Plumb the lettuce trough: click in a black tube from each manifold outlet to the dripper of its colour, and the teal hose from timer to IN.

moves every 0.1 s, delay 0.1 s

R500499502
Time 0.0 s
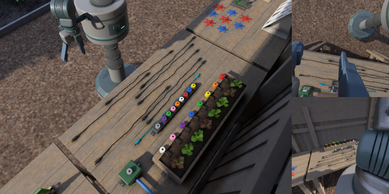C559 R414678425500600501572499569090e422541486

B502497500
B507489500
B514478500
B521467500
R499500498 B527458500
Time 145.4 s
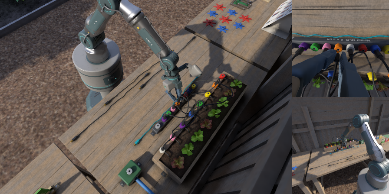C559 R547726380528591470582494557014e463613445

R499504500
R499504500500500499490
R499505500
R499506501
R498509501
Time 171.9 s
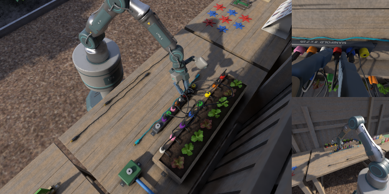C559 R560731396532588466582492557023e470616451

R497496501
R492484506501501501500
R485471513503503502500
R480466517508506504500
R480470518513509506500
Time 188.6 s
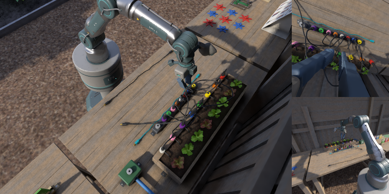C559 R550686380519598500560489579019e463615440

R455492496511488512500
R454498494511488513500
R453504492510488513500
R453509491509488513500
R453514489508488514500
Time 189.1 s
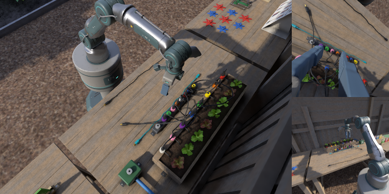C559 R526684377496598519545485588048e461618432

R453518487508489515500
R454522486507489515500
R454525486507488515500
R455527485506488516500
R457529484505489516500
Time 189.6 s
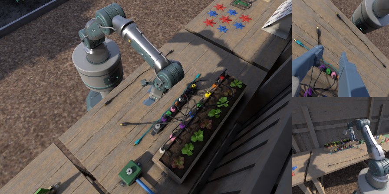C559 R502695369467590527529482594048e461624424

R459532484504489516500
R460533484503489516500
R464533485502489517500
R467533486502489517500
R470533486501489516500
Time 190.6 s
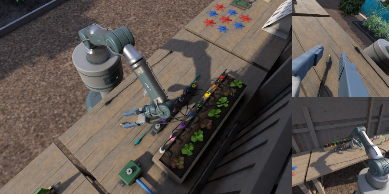C559 R469728354416554509501485599048e470644411

R494515497
R498505500499499500500
R499499501
hold
hold
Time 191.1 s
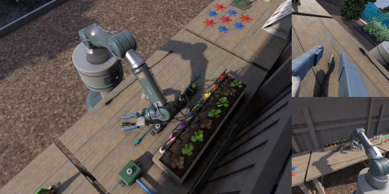C559 R467734353413550505498486599048e472648410

hold
R500499501
R501500502
hold
R500499501
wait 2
R498501495500499500475
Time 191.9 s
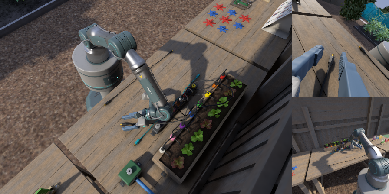C559 R467734353414550506498486599048e472648410

R498504491
R499508493
R500509498500500500477
R499509501
R499507501
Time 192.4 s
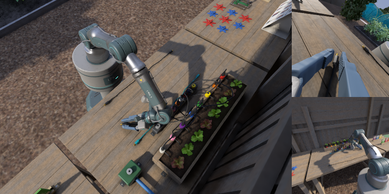C559 R467738350413550505498486599020e472652408

R500506501
R500505501
hold
hold
R500502502500499500490
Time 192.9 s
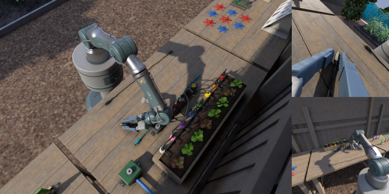C559 R467741350413550505498486599019e473654407

hold
R500502502501500500500
hold
hold
hold
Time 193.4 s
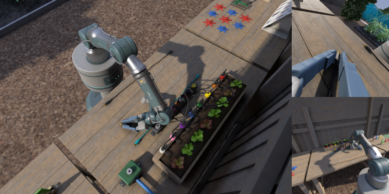C559 R467741350413549504497486599013e473654407

R506490504501502496500
R512479506501505493500
R514473506501508489500
R513478507501511487500
R513481508500512485500
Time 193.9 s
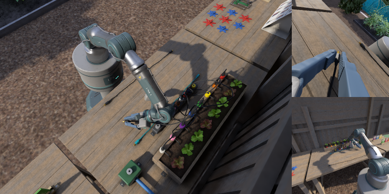C559 R472733352420559512504484599013e471649409

R513483510499512485500
R514483511499511485500
R516484511498511485500
R517485511497512485500
R517486512497512485500
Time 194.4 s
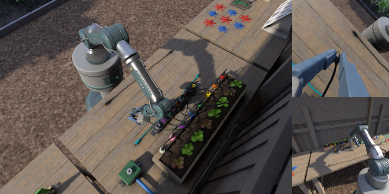C559 R480725357443578526521483596013e464639411

R517487512496512485500
R518487512495512486500
R519488511494512486500
R520489511493512487500
R520490511493512487500
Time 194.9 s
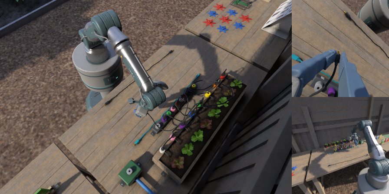C559 R490719363472592528537484591013e457627417

R520491511492512487500
R520492510492512487500
R521493509491512488500
R521494508491512489500
R521495507490512489500
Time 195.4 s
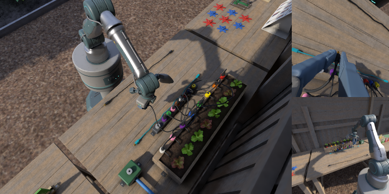C559 R501715368498599517554487583013e450616427

R521497506489513489500
R521498505489513490500
R521499504489512491500
R521501503489512492500
R521503501488513492500
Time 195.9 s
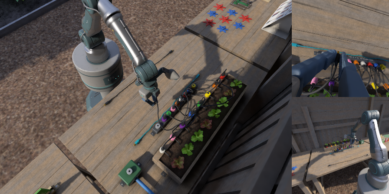C559 R513715370517598495571491570013e447608438

R521503499487513492500
R520505498487512493500
R519507496487512494500
R521510493487513495500
R523512490488512495500
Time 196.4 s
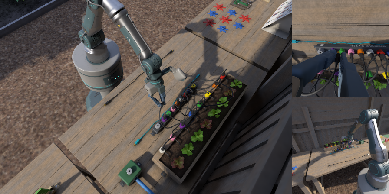C559 R524719369525591468585496553013e449606444

R524514488492508496500
R521514487496504497500
R511509492
hold
R499498501
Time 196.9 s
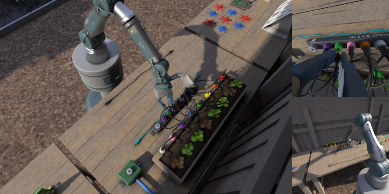C559 R534726363525587457589497545013e458612441

hold
hold
R499499500
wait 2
R498500500
R497502500
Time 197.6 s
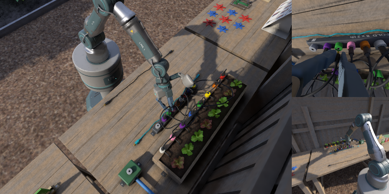C559 R534725363525587457589496545013e458612441

R497504500
R498504501
R499504501
R499504501500500500490
R499505500
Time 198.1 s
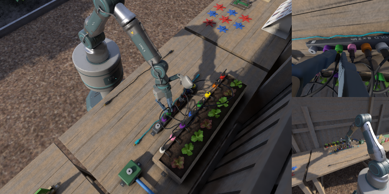C559 R533728363525587457589496545013e459613440

R499506500
R499508500500500499500
R498511500501500499500
R498515501503500500500
R497518502504500501500
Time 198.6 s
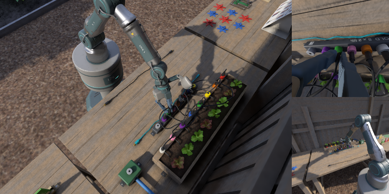C559 R533730363527586457589495545012e460614439

R496521502
R496523503504500502500
R496520502
R496518502
R497512501502501501500
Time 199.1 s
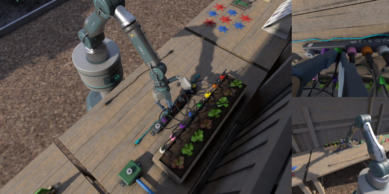C559 R533732364528586458589494545012e460615438

R498504500
R499500500501500500500
R499497499499500499500
R499496499
hold
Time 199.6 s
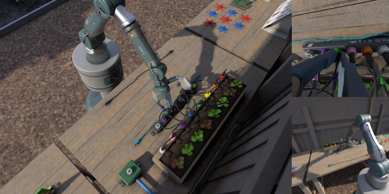C559 R533732364527586458589494545012e460614439

hold
R499498501500500500500
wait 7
R499499501500500500510
R499499501500500500508
hold
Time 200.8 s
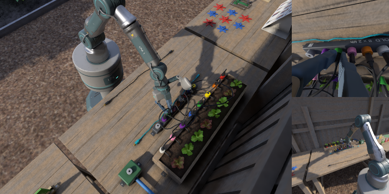C559 R533732364527587458589494545012e460614439

hold
R498495502
R494481509500500499500
R489466517
R486457526503501500500
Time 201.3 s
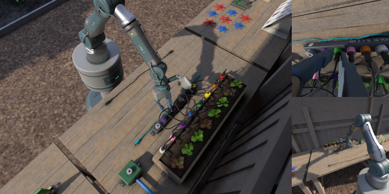C559 R533729365527586458589494545020e458612441

R487457531506503502500
R490459536510506503500
R491462541514508504528
R493466545517509504500
R495470548518509504500
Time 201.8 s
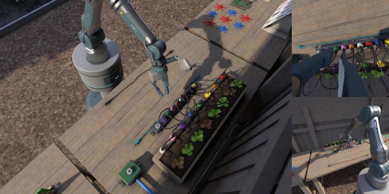C559 R526707382521592467593491536021e445602454

R498476549518509503500
R500481550517509502500
R502488551518509502500
R504492551518509501500
R506497551518510500500
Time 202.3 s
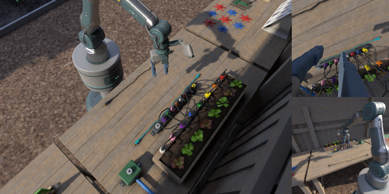C559 R525695408513599494598488516048e441599460

R507500551518510500500
R509504551518509499500
R510508550518509498500
R511512549518510498500
R511514548517510497500
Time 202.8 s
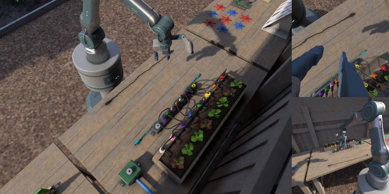C559 R530697434515596522599485494048e442599463

R512516547517510497500
R512518545517510496500
R513520542517510495500
R513521540517510495500
R512522539517510495500
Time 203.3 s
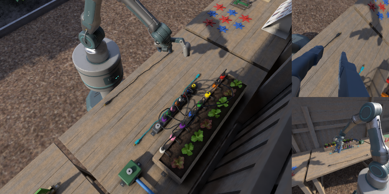C559 R536706458527585545595485472048e445600463

R512523536516511494500
R511523533515511493500
R510523530515511493500
R510523527515511492500
R509523523515511492500
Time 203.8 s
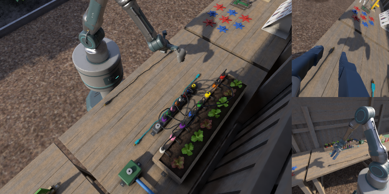C559 R543718477545566560586487450048e455604462

R507522520515510492500
R506522516514510492500
R505523512510508493500
R503521510506505495500
R501513506
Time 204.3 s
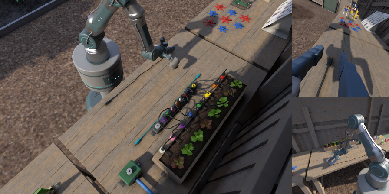C559 R547730487564543563573490433048e471614458

hold
hold
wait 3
R498498500
hold
hold
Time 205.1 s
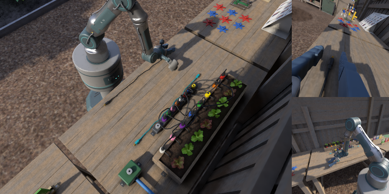C559 R547734489566541563572491431048e475617457

R498499500500500500475
R495502503
R493505505
R494508505
R497510502500500500497
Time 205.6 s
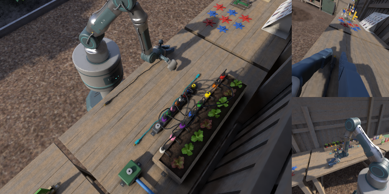C559 R546736490566541563572491431023e476618458

R499509500
R499507500
R498506500
R498504500
R499502500
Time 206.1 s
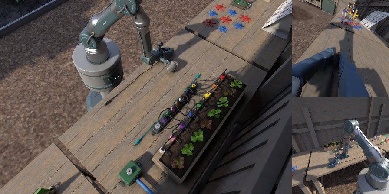C559 R546740490566541563572491431020e480622457

R499501500500500500490
hold
hold
hold
hold
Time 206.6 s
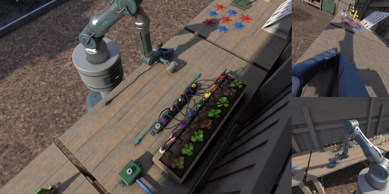C559 R545740490566540564572491431015e480622456

R500501499499500500494
hold
R500501499499501500504
hold
R499501500500500500500
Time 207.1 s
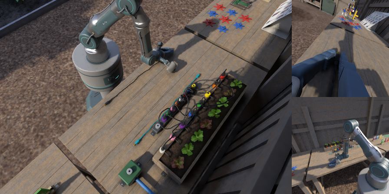C559 R545740490566540563572491431014e481622456

hold
hold
hold
R498487492497498502500
R498474484494495504500
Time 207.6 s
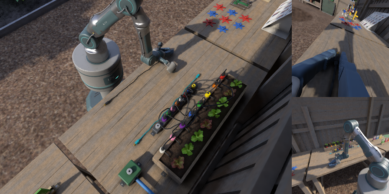C559 R545740490565540564572491432015e481622456

R499467480491491506500
R502471479488489507500
R506472476486488507500
R509472473486488507500
R510471470486488506500
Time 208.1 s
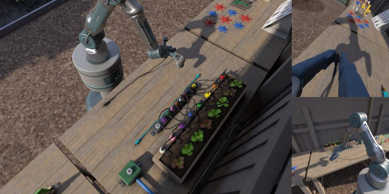C559 R547725478548559564585488448015e465610458

R511471467486488506500
R512471465485488506500
R514472463485488505500
R515473461485488504500
R516474460485488504500
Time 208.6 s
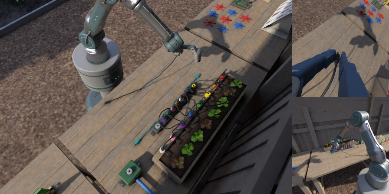C559 R555710460527579554595486472015e462608457

R517474459485488503500
R518475458485488502500
R518477457484488502500
R519479457484488501500
R519482457484488500500
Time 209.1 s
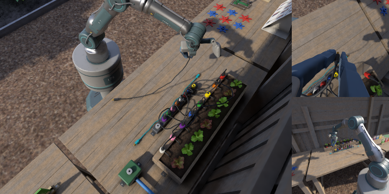C559 R566698437512593534599488499015e471615453

R519484458484488500500
R519487459484488499500
R519490460484488499500
R518494461484489498500
R517498463484489497500
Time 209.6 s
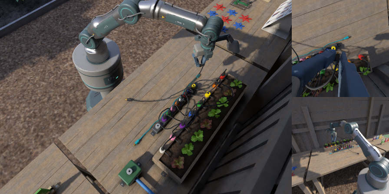C559 R577691414508599508597490524015e483628448

R516503466484488496500
R515507468484488495500
R513512471484488495500
R512518475484488494500
R511527478485489494500
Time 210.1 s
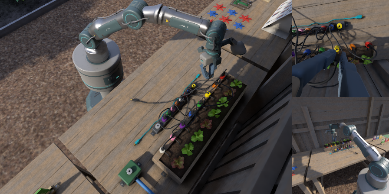C559 R585695396516597483589494546015e487634446

R509534482487491494500
R505537489492494496500
R501534495
R499521499
hold
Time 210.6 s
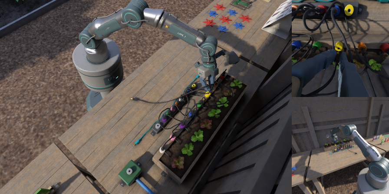C559 R589712389525592470582496556015e487633446

hold
hold
hold
hold
hold
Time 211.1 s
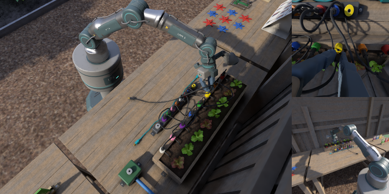C559 R589713389525592471582496556015e487633446

R498500501499500500500
R498502501
R499503501
R499504500
R499504500
